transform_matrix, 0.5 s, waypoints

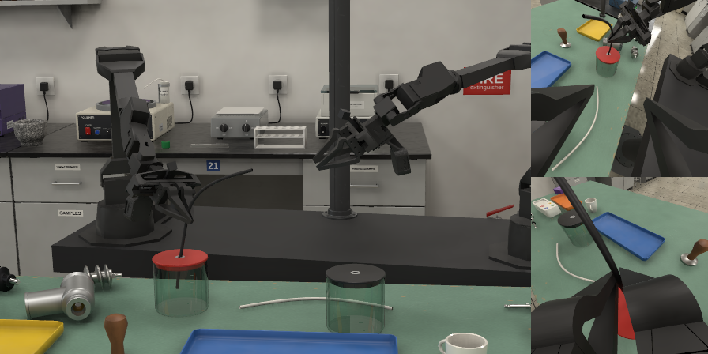R 459 -168 990, 49 66 -57, 85 -50 16, 3. L 339 59 1078, 23 -78 -58, -95 -30 2, 60. Camera 1919 360 1391, -95 -25 -21, -25 97 -2
right matrix: 0.180 0.850 0.495 0.459 0.560 -0.502 0.659 -0.168 0.809 0.158 -0.566 0.990; gripper: 0.003
left matrix: 0.195 -0.953 0.233 0.339 -0.550 -0.303 -0.778 0.059 0.812 0.023 -0.583 1.078; gripper: 0.060

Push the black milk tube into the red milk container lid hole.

right matrix: 0.224 0.841 0.492 0.464 0.512 -0.531 0.675 -0.169 0.829 0.101 -0.549 0.958; gripper: 0.000
left matrix: 0.193 -0.953 0.232 0.339 -0.552 -0.301 -0.778 0.059 0.811 0.022 -0.584 1.078
